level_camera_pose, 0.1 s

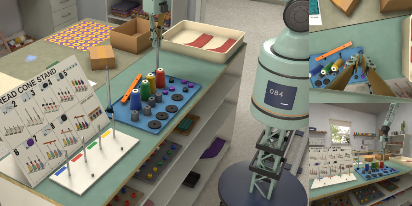R 16 740 1712, 0 100 0, 73 0 68, 12. Base. Camera 931, 0 54 84, 100 -1 0
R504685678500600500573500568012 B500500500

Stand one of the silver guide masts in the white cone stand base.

R504674676500600500572500569000
